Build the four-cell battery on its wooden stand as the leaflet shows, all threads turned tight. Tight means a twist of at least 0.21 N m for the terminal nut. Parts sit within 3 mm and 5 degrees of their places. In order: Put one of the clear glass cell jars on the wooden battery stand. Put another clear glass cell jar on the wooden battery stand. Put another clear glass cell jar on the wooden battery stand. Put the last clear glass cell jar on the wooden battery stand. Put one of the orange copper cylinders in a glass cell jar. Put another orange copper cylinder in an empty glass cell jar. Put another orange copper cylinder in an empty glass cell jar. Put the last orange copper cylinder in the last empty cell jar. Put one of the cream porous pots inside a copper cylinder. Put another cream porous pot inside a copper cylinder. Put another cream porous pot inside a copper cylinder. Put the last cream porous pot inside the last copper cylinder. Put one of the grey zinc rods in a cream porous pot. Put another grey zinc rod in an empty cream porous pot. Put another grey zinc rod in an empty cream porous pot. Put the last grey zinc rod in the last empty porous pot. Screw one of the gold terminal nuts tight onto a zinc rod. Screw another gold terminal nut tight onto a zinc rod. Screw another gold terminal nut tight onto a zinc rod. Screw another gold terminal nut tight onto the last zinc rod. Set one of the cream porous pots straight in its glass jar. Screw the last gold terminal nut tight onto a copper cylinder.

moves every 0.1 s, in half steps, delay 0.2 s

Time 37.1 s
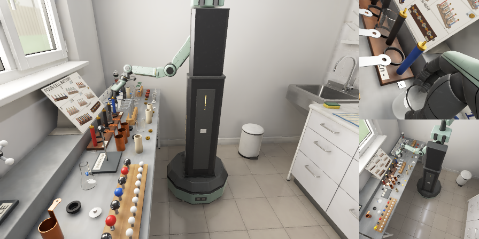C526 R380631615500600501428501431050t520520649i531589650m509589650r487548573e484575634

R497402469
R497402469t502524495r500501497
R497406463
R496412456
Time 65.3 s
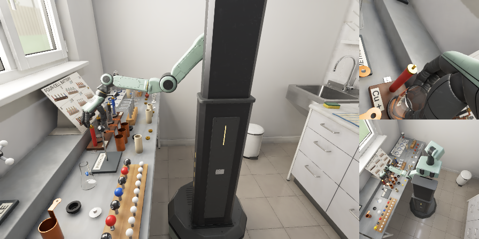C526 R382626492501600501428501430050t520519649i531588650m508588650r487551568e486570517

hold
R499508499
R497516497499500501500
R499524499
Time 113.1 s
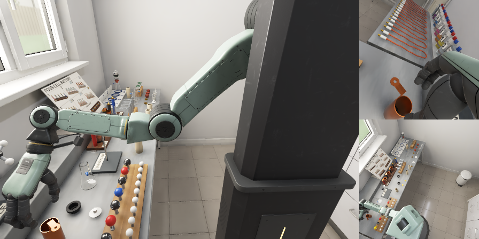C526 R404618344500600500477500403063t520515649i531597650m509597650r487549580e491567382

R503550500
R503554500500502500500
R501548501t500502500i500498500m500497500
R501536501t500506500i500495500m500494500
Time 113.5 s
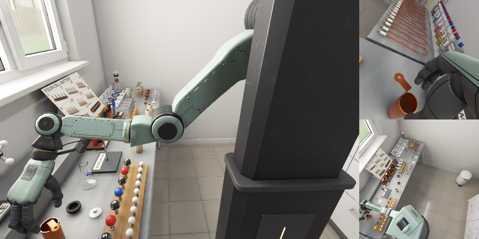C526 R404627345500600500475500403063t520515649i531597650m509597650r487549580e492568383

R500522500
R500510500t500505500i500494500m500494500
Rt500504500i500494500m500494500
Rt500504500i500494500m500498500
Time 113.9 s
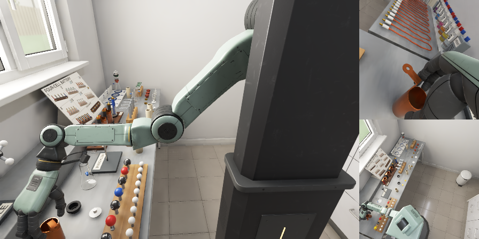C526 R404634345500600500475500403053t520520649i531593650m508592650r487549580e492568383

Rt500504500i500494499m500500499
Rt500504500i500493500
R500500500t500504499i499496499m500496499
Rt501513497i499493498m499491498r500500497
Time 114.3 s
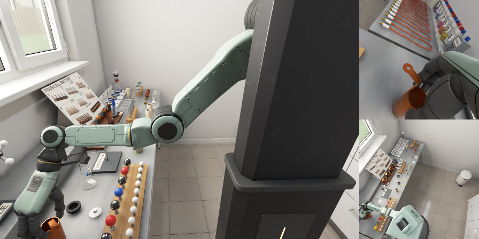C526 R404635345500600500475500403045t520524649i531586650m508589650r487549580e492568383

Rt502522495i498490497m499488497r500500496
Rt502523495i499489497
Rt502523495i499488498m500489497r500500497
R500498500r500500497
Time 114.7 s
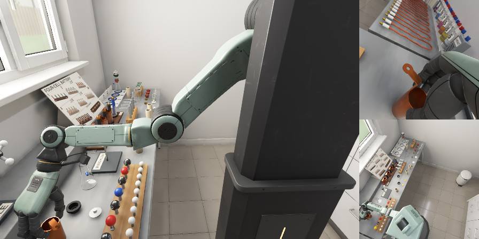C526 R404635345500600500475500403041t520525648i531585650m508586649r487549576e492568383

R500488503500502500500r500500497
R499474510500506500500r500501497
R499452521500512500500
R498432535500518500500r500501497
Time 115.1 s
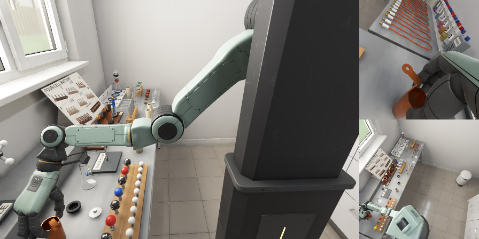C526 R404633345500600500473500404041t520525648i531584650m508585649r487549573e493569383

R498420552500524500500
R497414565500532500500r500501497
R496412569500534500500
R496414569500534500500
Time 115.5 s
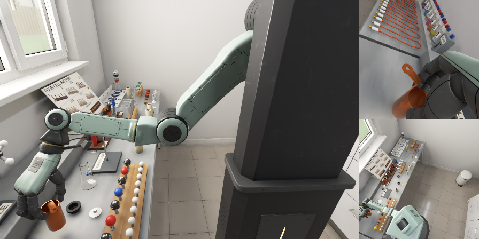C526 R403618355499600500458499409041t520525648i531584650m508585649r487550569e498573387

R494414568501534499500
R496412566501534499500
R497412568501536499500
R497414568501534499500
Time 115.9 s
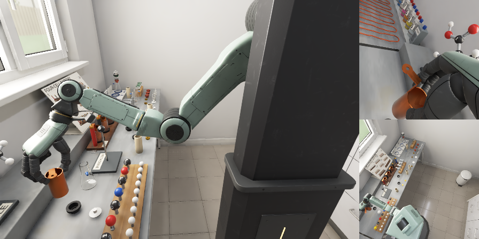C526 R402599370499600500436499423041t520525648i531584650m508585649r487551568e498573392

R496420561500530500500
R496432552500526500500
R497452537501518499500
R497470523501512499500
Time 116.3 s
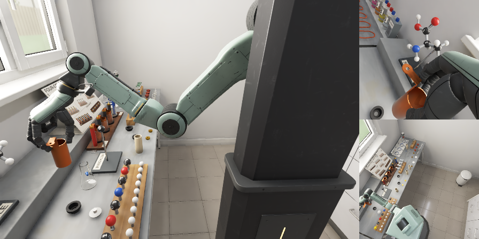C526 R402581384499600500419499441041t520525648i531584650m508585649r487551568e495570397

R500486508
hold
hold
hold
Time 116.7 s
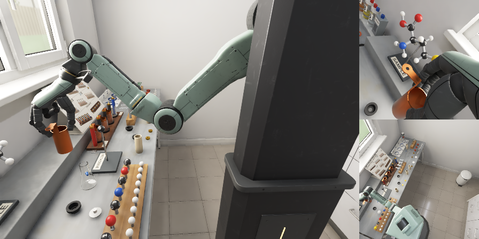C526 R402576388500600500415500448041t519525648i531584650m508585649r487551568e494569398

B501500500
B506500500
B512500500
B518500500
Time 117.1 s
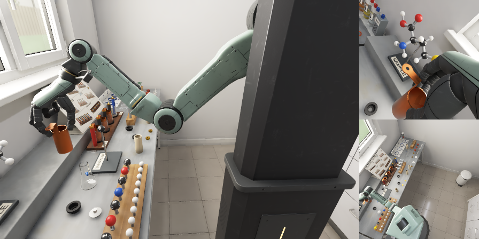C526 R402576389500600501415500448041t520525648i531584650m508585649r487551568e494569399

B524500500
B530500501
B535500501
B540500501
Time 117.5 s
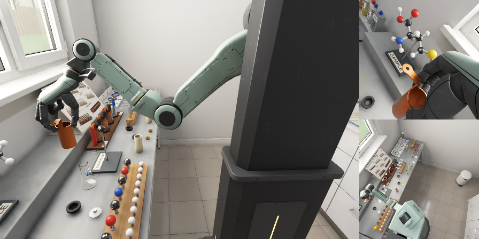C526 R401576399500600501415500447041t519525648i531584650m508585649r487551568e493569409

B545500501
B549500501
B552500501
B556500500
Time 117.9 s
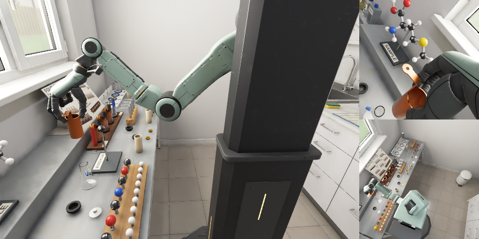C526 R400576418500600501415500447041t519525648i531584650m508585649r487551568e492569428

B559500500
B561500501
B562500501
B564500501
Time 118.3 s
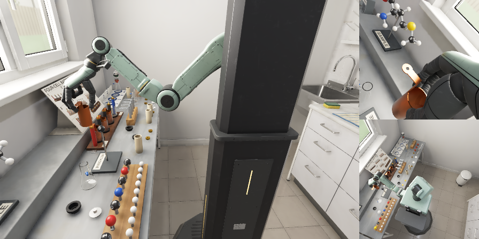C526 R399576444500600501415500447041t519525648i531584650m508585649r487551568e491569454

B564500501
B564500501
B563500501
B562500501
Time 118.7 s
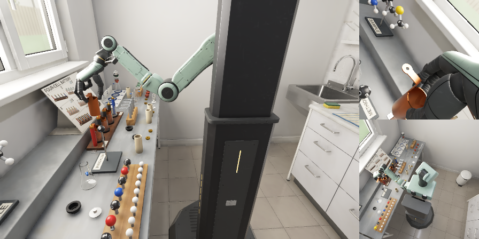C526 R397576472500600500415500447041t519525648i531584650m508585649r487551568e489569482

B560500501
B557500501
B554500501
B551500501
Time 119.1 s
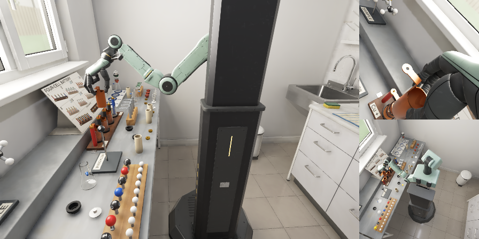C526 R395576498500600500415500447041t519525648i531584650m508585649r487551568e487569509

B547500501
Rt503523495i498488497r500501499 B542500500
B537500500
B532500500
